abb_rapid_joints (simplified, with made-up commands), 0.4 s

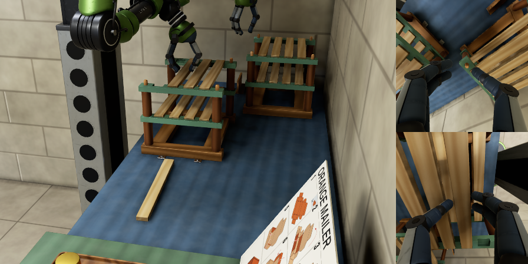R joints -77 -24 126 -41 -91 -107, 209 -5 254, 3 0 -100, -100 1 -3, 33, tips 0 -25 145, 12 25 147, -12 25 146. L joints -2 -16 134 -27 -88 -141, 382 261 332, -1 0 -100, 72 70 0, 35, tips 0 27 146, 12 -25 146, -12 -26 147. Torso joints 816. Base. Camera 539 -1405 688, -18 89 -43, 98 20 0
T_ROB_R: MoveAbsJ [-77.2,-24.2,126.3,-40.9,-91.0,-107.3], v10, fine, tool0;
T_ROB_R: g_MoveTo 32.5;
T_ROB_R: Set_thumb [0.0,-24.6,145.1];
T_ROB_R: Set_index [11.5,25.0,146.9];
T_ROB_R: Set_middle [-11.5,25.0,146.5];
T_ROB_L: MoveAbsJ [-1.9,-16.2,134.4,-27.5,-88.4,-140.7], v10, fine, tool0;
T_ROB_L: g_MoveTo 35.0;
T_ROB_L: Set_thumb [0.0,26.6,145.5];
T_ROB_L: Set_index [11.5,-25.1,146.4];
T_ROB_L: Set_middle [-11.5,-25.9,146.6];
Set_torso [815.9];
Set_base [0.0,0.0,0.0];

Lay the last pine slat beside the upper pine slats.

T_ROB_R: MoveAbsJ [-70.9,-27.0,134.5,-43.1,-103.5,-100.4], v150, fine, tool0;
T_ROB_R: g_MoveTo 35.2;
T_ROB_R: Set_thumb [0.0,-26.2,145.1];
T_ROB_R: Set_index [11.5,25.6,146.9];
T_ROB_R: Set_middle [-11.5,24.6,146.2];
T_ROB_L: MoveAbsJ [-2.0,-16.2,134.4,-27.5,-88.4,-140.7], v10, fine, tool0;
T_ROB_L: g_MoveTo 34.7;
T_ROB_L: Set_thumb [0.0,26.5,145.6];
T_ROB_L: Set_index [11.5,-25.3,146.3];
T_ROB_L: Set_middle [-11.5,-25.2,146.5];
Set_base [0.0,-0.1,0.0];
